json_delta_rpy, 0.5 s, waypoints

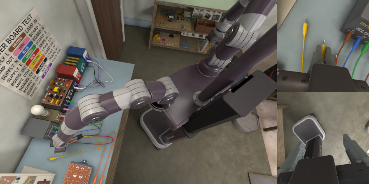R 188 -353 226, 0 0 -100, -35 -94 0, 94. L 196 779 54, 18 44 -88, 91 -41 -2, 11. Base. Camera -81 448 872, 35 -27 -90, -56 -83 4

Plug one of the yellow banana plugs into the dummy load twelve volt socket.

{"right": {"position": {"x": 0.1, "y": 0.0, "z": 0.0}, "rotation": {"roll": 0.1, "pitch": 0.0, "yaw": 0.0}}, "left": {"position": {"x": 30.0, "y": -174.5, "z": 67.7}, "rotation": {"roll": -9.0, "pitch": 5.4, "yaw": -4.4}, "grip": 0.00}, "base": {"forward": -0.2, "left": 0.1, "turn_left": 0.0}}
